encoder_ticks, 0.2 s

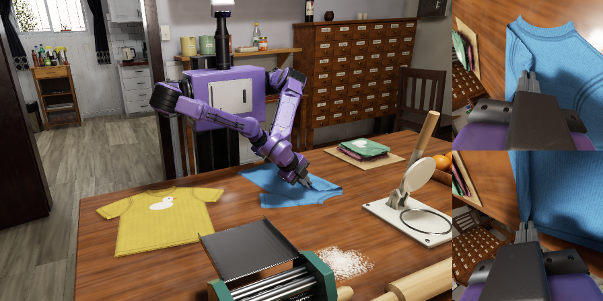R joints 100 18 62 119 83 27 -101, 304 122 28, -13 63 -76, 15 -75 -65, 5. L joints 104 -14 33 53 -20 -113 97, 549 107 25, -13 63 -76, 15 -75 -65, 4. Torso joints 643. Base. Camera 1381 -471 531, -88 31 -35, 35 94 -5
3190,2251,2757,3403,2994,2361,894,5,3230,1891,2426,2648,1817,766,3149,4,643,0,0,2048

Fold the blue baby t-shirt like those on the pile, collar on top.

3183,2281,2751,3417,3000,2344,872,7,3222,1874,2418,2628,1828,740,3155,6,643,0,0,2048
